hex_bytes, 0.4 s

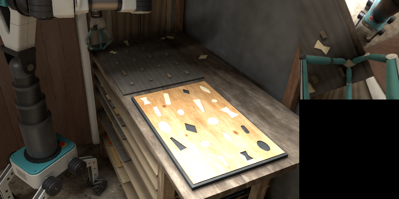R -268 728 1560, 3 100 -2, -86 4 50, 23, tips 0 -18 166, 16 8 167, -16 9 167. Base. Camera 716, 0 56 83, 100 0 0

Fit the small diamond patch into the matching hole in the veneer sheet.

7A975169B8077E9839F4C8007F480C81380580C7F081980E800800800
